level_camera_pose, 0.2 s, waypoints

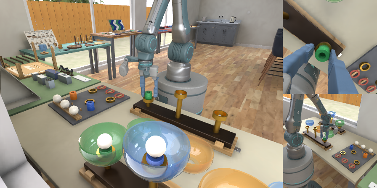R 20 372 760, -1 100 0, -97 -1 24, 46. Base. Camera 484, 0 44 90, 100 -1 0
R505593440499600500403499524046 B500500500

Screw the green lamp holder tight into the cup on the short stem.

R505593438499600500401499486046
